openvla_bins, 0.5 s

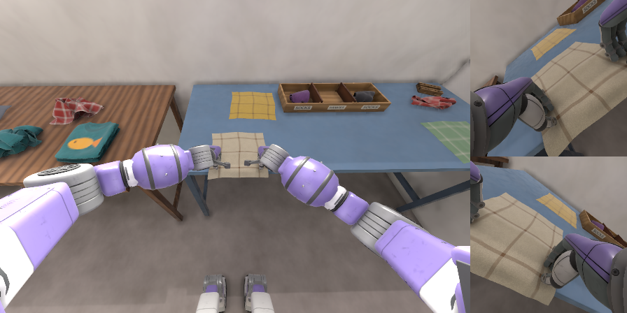R 113 35 698, 0 59 81, 8 -81 58, 14, tips 15 33 124, 21 63 126, 3 62 125, -13 62 122. L -80 34 699, 0 58 81, -9 81 -58, 14, tips 15 -33 125, 21 -62 125, 4 -62 125, -13 -62 122. Base. Head 0 54. Camera 600, 0 -59 -81

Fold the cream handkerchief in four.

128 125 122 138 129 127 63 128 125 128 128 128 128 129 129 128 128 129 128 128 125 122 135 127 126 52 127 130 128 128 127 128 128 127 128 128 126 128 128 128 128 128 128
